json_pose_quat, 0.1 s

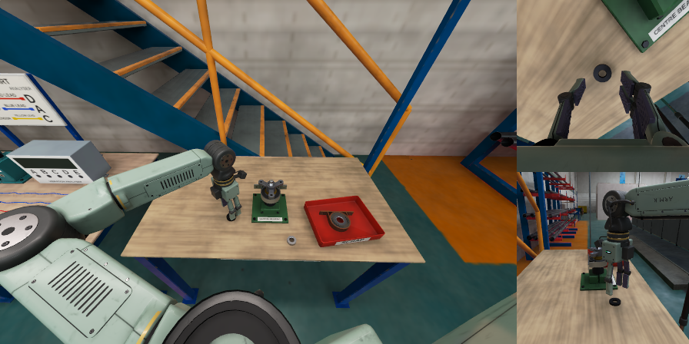R 633 -55 65, -1 0 -100, -92 -40 1, 58. Base. Camera 234 -28 602, 69 -25 -68, -34 -94 0
{"arm": {"position": [0.633, -0.055, 0.065], "rotation": [0.001, 0.836, -0.548, -0.004], "gripper": 0.058}, "base": [0.000, 0.000, 0.000]}

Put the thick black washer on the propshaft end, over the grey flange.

{"arm": {"position": [0.634, -0.055, 0.062], "rotation": [0.000, 0.836, -0.548, -0.003]}}
